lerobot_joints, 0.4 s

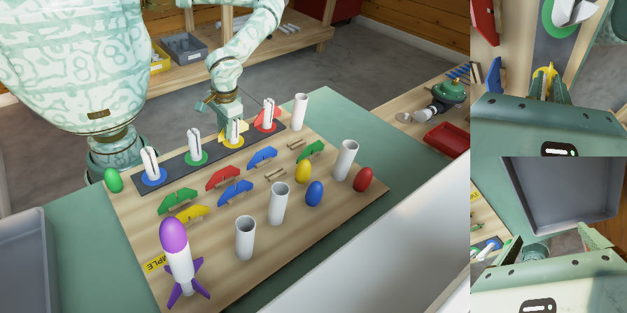R joints 115 51 -101 106 -114 108 -161, 478 -254 249, 0 0 -100, 0 -100 0, 110. L joints 82 78 -100 134 94 -88 4, 323 318 73, -1 0 -100, -99 -15 1, 21. Torso joints 305. Base. Camera 909 68 620, -63 30 -71, 43 90 1
{"right_j1.pos": 114.7, "right_j2.pos": 51.4, "right_j3.pos": -101.4, "right_j4.pos": 105.9, "right_j5.pos": -114.3, "right_j6.pos": 107.7, "right_j7.pos": -161.1, "right_grip.pos": 100, "left_j1.pos": 81.5, "left_j2.pos": 77.5, "left_j3.pos": -99.9, "left_j4.pos": 134.1, "left_j5.pos": 94.4, "left_j6.pos": -88.4, "left_j7.pos": 4.4, "left_grip.pos": 19, "t1.pos": 305.4, "forward.pos": 0.0, "left.pos": 0.0, "turn_left.pos": 0.0}

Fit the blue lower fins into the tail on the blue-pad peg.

{"right_j1.pos": 114.7, "right_j2.pos": 51.4, "right_j3.pos": -101.4, "right_j4.pos": 105.9, "right_j5.pos": -114.3, "right_j6.pos": 107.7, "right_j7.pos": -161.1, "right_grip.pos": 100, "left_j1.pos": 85.6, "left_j2.pos": 79.2, "left_j3.pos": -97.3, "left_j4.pos": 136.8, "left_j5.pos": 101.9, "left_j6.pos": -93.9, "left_j7.pos": 6.0, "left_grip.pos": 19, "t1.pos": 305.6, "forward.pos": 0.0, "left.pos": 0.0, "turn_left.pos": 0.0}
